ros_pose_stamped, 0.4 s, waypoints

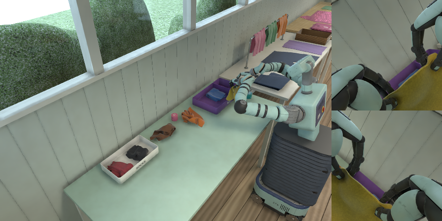R 576 -41 232, 24 27 -93, 96 11 28, 5, tips 16 34 103, 18 51 105, 3 52 105. L 579 53 232, 23 -27 -93, -96 10 -27, 6, tips 13 -34 103, 18 -51 105, 4 -54 105. Base. Camera -134 1660 1267, 54 -59 -59, -76 -65 -5
right_pose: {position: {x: 0.5765, y: -0.0409, z: 0.2323}, orientation: {x: 0.643, y: 0.744, z: 0.185, w: 0.001}}
right_gripper: {position: 0.0051}
right_thumb: {thumb_x: 0.0157, thumb_y: 0.0338, thumb_z: 0.1031}
right_index: {index_x: 0.0183, index_y: 0.0514, index_z: 0.1052}
right_middle: {middle_x: 0.0035, middle_y: 0.0516, middle_z: 0.1049}
left_pose: {position: {x: 0.5792, y: 0.0535, z: 0.2324}, orientation: {x: -0.646, y: 0.742, z: -0.181, w: 0.001}}
left_gripper: {position: 0.0063}
left_thumb: {thumb_x: 0.0135, thumb_y: -0.0338, thumb_z: 0.1026}
left_index: {index_x: 0.0179, index_y: -0.0512, index_z: 0.1046}
left_middle: {middle_x: 0.0039, middle_y: -0.0541, middle_z: 0.1053}
base: {forward: 0.0000, left: 0.0000, turn_left: 0.000}

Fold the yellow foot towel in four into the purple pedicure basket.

right_pose: {position: {x: 0.5763, y: -0.0408, z: 0.2326}, orientation: {x: 0.642, y: 0.744, z: 0.185, w: 0.002}}
right_gripper: {position: 0.0000}
right_thumb: {thumb_x: 0.0144, thumb_y: 0.0472, thumb_z: 0.0977}
right_index: {index_x: 0.0173, index_y: 0.0395, index_z: 0.1009}
right_middle: {middle_x: 0.0037, middle_y: 0.0459, middle_z: 0.1026}
left_pose: {position: {x: 0.5790, y: 0.0538, z: 0.2326}, orientation: {x: -0.646, y: 0.742, z: -0.182, w: 0.001}}
left_gripper: {position: 0.0000}
left_thumb: {thumb_x: 0.0149, thumb_y: -0.0464, thumb_z: 0.0975}
left_index: {index_x: 0.0167, index_y: -0.0416, index_z: 0.1017}
left_middle: {middle_x: 0.0040, middle_y: -0.0477, middle_z: 0.1028}
base: {forward: 0.0134, left: -0.0126, turn_left: 0.002}
